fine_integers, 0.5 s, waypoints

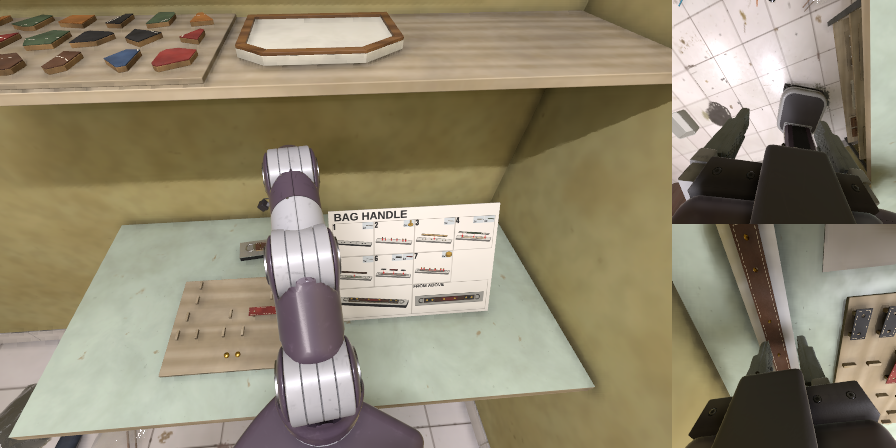R 356 -586 61, 1 0 -100, -58 81 0, 37. L 381 217 182, 0 0 -100, 0 -100 0, 94. Base. Head -64 47. Camera -22 -75 786, 30 -61 -73, -90 -44 0
35553,-58623,6060,-9611,29853,-2,3735,38113,21737,18217,-31403,-1,41,9400,0,0,0,-11138,8149

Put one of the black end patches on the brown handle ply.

29782,-50182,5850,-8248,30260,14,3335,38083,21811,18220,-31420,1,16,9400,5,-6,-3,-11130,8150
